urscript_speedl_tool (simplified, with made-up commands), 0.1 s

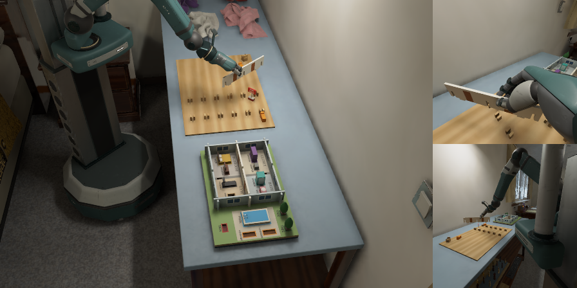R 95 1059 1449, 50 76 41, 64 0 -77, 0, tips 15 39 124, 24 54 125, 6 55 125. Base. Camera 1214, 0 72 69, 100 0 0

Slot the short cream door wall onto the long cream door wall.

speedl(in_tool([-0.036, 0.047, -0.030, -0.06, -0.01, 0.07]), a=5)
rq_move(255)
set_thumb([0.000, 0.000, 0.000])
set_index([0.000, 0.000, 0.000])
set_middle([0.000, 0.000, 0.000])
set_base([0.000, 0.000, 0.00])
